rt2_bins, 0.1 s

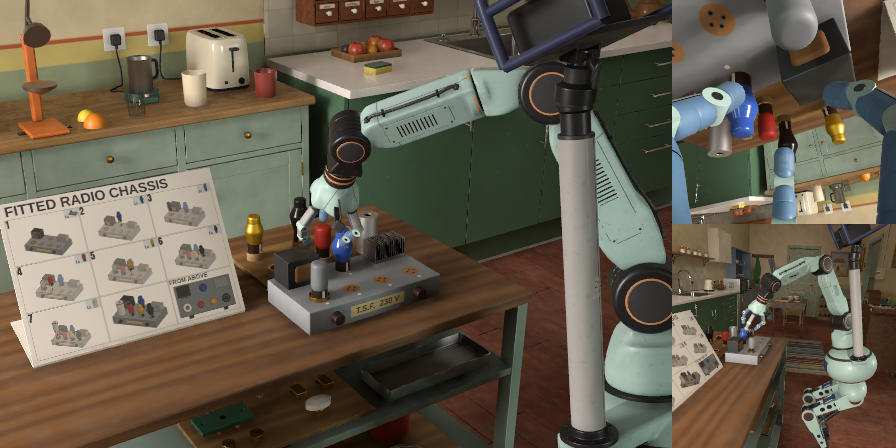R 475 316 177, 45 -8 -89, 77 55 34, 64, tips 0 -40 146, 35 20 147, -35 20 147. Base. Camera -838 1166 854, 77 -51 -39, -55 -83 0

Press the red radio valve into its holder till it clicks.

0 133 122 129 125 126 141 140 128 128 128 128 128 128 128 128 128 128 128 128
